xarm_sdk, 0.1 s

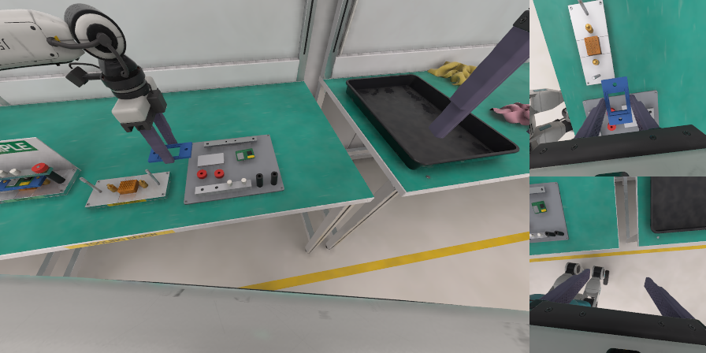R 360 -300 285, 0 0 -100, 0 -100 0, 128. L 471 286 94, 1 0 -100, 97 22 1, 55. Base. Camera 143 5 443, 59 4 -81, 6 -100 0
right.set_servo_cartesian([360.3, -299.6, 285.5, -179.9, 0.0, 0.0])
right.set_gripper_position(850)
left.set_servo_cartesian([471.0, 285.8, 94.4, 179.6, 0.4, 102.9])
left.set_gripper_position(367)
base.move(0.0, 0.0, 0.0)

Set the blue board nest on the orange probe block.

right.set_servo_cartesian([360.2, -299.6, 285.5, -180.0, 0.0, 0.0])
left.set_servo_cartesian([445.9, 328.2, 108.2, 180.0, 0.0, 102.9])
left.set_gripper_position(328)
base.move(0.0, -0.1, 0.0)
